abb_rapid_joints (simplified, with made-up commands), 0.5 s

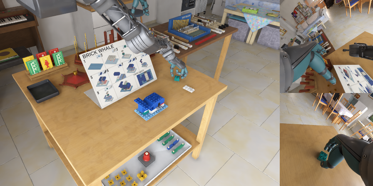R joints 33 17 -55 51 0 -65 98, 588 -270 33, -1 0 -100, 60 -80 -1, 45, tips 15 17 124, 24 76 125, 6 78 125, -10 41 66. L joints 69 17 -84 112 34 -97 88, 457 -51 379, 0 0 -100, -100 0 0, 96, tips 15 12 123, 21 -106 124, 4 -106 125, -13 -107 122. Torso joints 538. Base. Camera -290 -932 747, 51 59 -62, 76 -65 0
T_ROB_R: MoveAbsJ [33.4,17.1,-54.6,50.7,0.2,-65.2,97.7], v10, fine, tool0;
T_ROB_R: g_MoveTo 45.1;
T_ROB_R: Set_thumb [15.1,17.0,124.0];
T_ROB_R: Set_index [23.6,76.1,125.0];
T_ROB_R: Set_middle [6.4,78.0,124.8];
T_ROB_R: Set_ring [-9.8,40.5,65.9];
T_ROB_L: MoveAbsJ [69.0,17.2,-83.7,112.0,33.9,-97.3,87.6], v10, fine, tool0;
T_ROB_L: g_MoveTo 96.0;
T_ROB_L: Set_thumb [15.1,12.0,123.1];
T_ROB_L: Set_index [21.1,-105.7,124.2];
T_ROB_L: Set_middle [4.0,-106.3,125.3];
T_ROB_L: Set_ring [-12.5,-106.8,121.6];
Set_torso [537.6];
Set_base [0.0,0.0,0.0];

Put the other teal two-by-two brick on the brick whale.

T_ROB_R: MoveAbsJ [34.1,15.0,-54.8,45.9,-0.6,-62.5,98.3], v40, fine, tool0;
T_ROB_R: g_MoveTo 41.7;
T_ROB_R: Set_thumb [15.2,18.7,124.8];
T_ROB_R: Set_index [23.6,75.6,126.0];
T_ROB_R: Set_middle [6.3,75.4,125.5];
T_ROB_R: Set_ring [-9.8,40.3,66.6];
Set_base [-0.2,0.0,0.0];
